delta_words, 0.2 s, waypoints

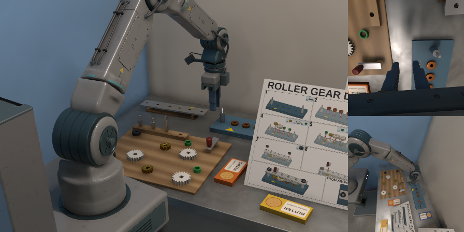R 101 650 1384, 0 100 0, 42 0 91, 24. Base. Camera 765, -2 44 90, 100 5 0

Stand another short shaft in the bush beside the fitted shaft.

R left 56 up 2 away 6 tipaway 0 B500500500
